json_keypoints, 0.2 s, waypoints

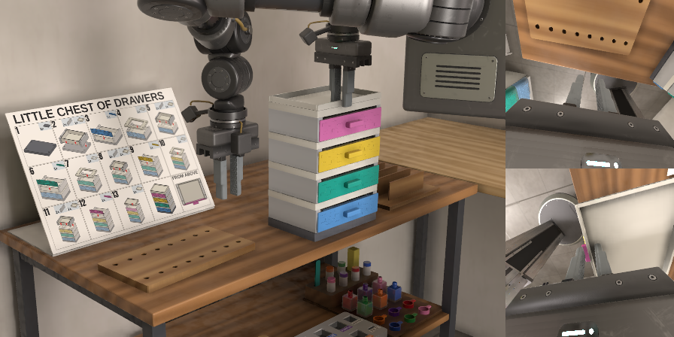R 314 -49 1066, 0 0 -100, 93 -37 0, 19. L 433 222 938, 0 0 -100, -36 -93 0, 24. Camera -178 1402 1361, 41 -87 -28, -90 -43 0
{"right": {"points": [314.2, -49.1, 1186.4, 296.2, -41.8, 1066.3, 332.6, -56.2, 1066.4]}, "left": {"points": [432.7, 221.4, 1057.9, 425.2, 201.4, 937.8, 440.9, 242.2, 938.0]}}

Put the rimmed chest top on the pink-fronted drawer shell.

{"right": {"points": [316.7, -50.9, 1205.2, 298.6, -44.0, 1085.2, 335.0, -58.4, 1085.3]}, "left": {"points": [432.7, 221.3, 1057.9, 425.2, 201.3, 937.8, 440.9, 242.1, 938.0]}}
